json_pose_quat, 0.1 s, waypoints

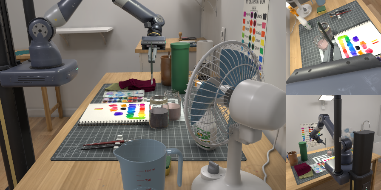R 570 -36 244, -8 -73 -68, -100 8 2, 7. Base. Camera 634 -1318 488, -8 95 -31, 100 7 -4
{"arm": {"position": [0.570, -0.036, 0.244], "rotation": [0.301, 0.623, -0.672, 0.264], "gripper": 0.007}, "base": [0.000, 0.000, 0.000]}

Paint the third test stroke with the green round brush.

{"arm": {"position": [0.506, 0.039, 0.224], "rotation": [0.308, 0.630, -0.662, 0.265], "gripper": 0.000}, "base": [-0.001, 0.000, 0.000]}
